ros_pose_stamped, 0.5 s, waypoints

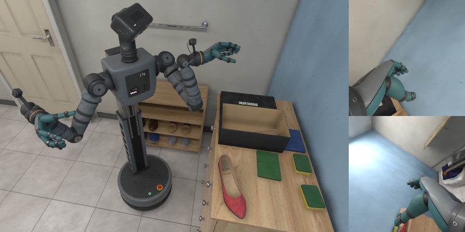R 308 -366 330, 60 79 12, 80 -60 -7, 96, tips 15 -12 123, 21 106 124, 4 106 125, -13 107 122, -28 104 102. L 365 351 405, 82 56 -10, 52 -81 -27, 65, tips 15 -11 126, 21 -89 127, 4 -93 125, -12 -95 122, -27 -96 106. Camera 930 -360 855, -60 42 -69, 57 82 1
right_pose: {position: {x: 0.3083, y: -0.3655, z: 0.3300}, orientation: {x: -0.604, y: -0.275, z: -0.658, w: 0.355}}
right_gripper: {position: 0.0960}
right_thumb: {thumb_x: 0.0149, thumb_y: -0.0120, thumb_z: 0.1231}
right_index: {index_x: 0.0211, index_y: 0.1056, index_z: 0.1242}
right_middle: {middle_x: 0.0039, middle_y: 0.1063, middle_z: 0.1253}
right_ring: {ring_x: -0.0126, ring_y: 0.1067, ring_z: 0.1216}
right_little: {little_x: -0.0282, little_y: 0.1043, little_z: 0.1022}
left_pose: {position: {x: 0.3653, y: 0.3510, z: 0.4045}, orientation: {x: -0.733, y: -0.119, z: -0.606, w: 0.285}}
left_gripper: {position: 0.0649}
left_thumb: {thumb_x: 0.0151, thumb_y: -0.0110, thumb_z: 0.1260}
left_index: {index_x: 0.0210, index_y: -0.0890, index_z: 0.1265}
left_middle: {middle_x: 0.0041, middle_y: -0.0928, middle_z: 0.1253}
left_ring: {ring_x: -0.0125, ring_y: -0.0951, ring_z: 0.1216}
left_little: {little_x: -0.0274, little_y: -0.0963, little_z: 0.1064}

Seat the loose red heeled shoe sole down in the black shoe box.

right_pose: {position: {x: 0.3085, y: -0.3654, z: 0.3303}, orientation: {x: -0.604, y: -0.276, z: -0.658, w: 0.355}}
left_pose: {position: {x: 0.4820, y: 0.2558, z: 0.2945}, orientation: {x: -0.873, y: 0.058, z: -0.436, w: 0.209}}
left_gripper: {position: 0.0803}
left_thumb: {thumb_x: 0.0151, thumb_y: 0.0012, thumb_z: 0.1246}
left_index: {index_x: 0.0210, index_y: -0.0932, index_z: 0.1249}
left_middle: {middle_x: 0.0041, middle_y: -0.0944, middle_z: 0.1253}
left_ring: {ring_x: -0.0125, ring_y: -0.0949, ring_z: 0.1216}
left_little: {little_x: -0.0272, little_y: -0.0960, little_z: 0.1066}
